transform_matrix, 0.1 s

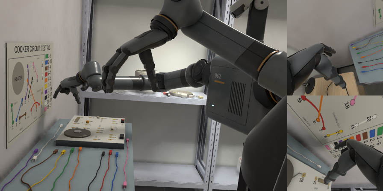R 591 -624 182, -4 -50 -86, 88 -42 20, 71, tips 17 -13 122, 29 105 124, 6 44 75, -13 40 67. L 547 183 372, 0 0 -100, -100 0 0, 96, tips 17 13 122, 29 -106 123, 6 -107 125, -18 -107 121. Base. Camera 769 811 468, -37 -91 -17, -93 36 8
right matrix: 0.468 0.883 -0.042 0.591 0.753 -0.423 -0.503 -0.624 -0.462 0.204 -0.863 0.182; gripper: 0.071; thumb: 0.017 -0.013 0.122; index: 0.029 0.105 0.124; middle: 0.006 0.044 0.075; ring: -0.013 0.040 0.067
left matrix: 0.000 -1.000 -0.001 0.547 -1.000 0.000 0.000 0.183 0.000 0.001 -1.000 0.372; gripper: 0.096; thumb: 0.017 0.013 0.122; index: 0.029 -0.106 0.123; middle: 0.006 -0.107 0.125; ring: -0.018 -0.107 0.121
base: 0.000 0.000 0.000

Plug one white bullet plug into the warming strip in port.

right matrix: 0.481 0.864 -0.148 0.552 0.656 -0.467 -0.592 -0.678 -0.581 0.188 -0.792 0.152; index: 0.029 0.105 0.123; ring: -0.013 0.040 0.068
left matrix: 0.000 -1.000 0.000 0.547 -1.000 0.000 0.000 0.184 0.000 0.000 -1.000 0.372
